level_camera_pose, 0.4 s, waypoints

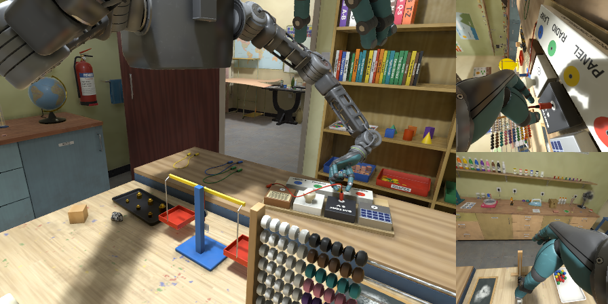R 128 -27 369, 39 89 22, 53 -1 -85, 96, tips 15 -12 123, 21 106 124, 4 106 125, -13 107 122. L 411 445 916, -11 65 -75, 99 -2 -16, 11, tips 15 -28 124, 15 -66 125, 7 -43 72, -10 -41 66. Base. Camera 539, 1 33 95, 100 -2 0
R532493342539589522553499415096t500500500i500500500m500500500r500500500 L603611479489565425599498484011t500500500i500500500m500500500r500500500 B500500500

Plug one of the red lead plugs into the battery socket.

L602612479489565425599499484005t500496500i500505500m499499502
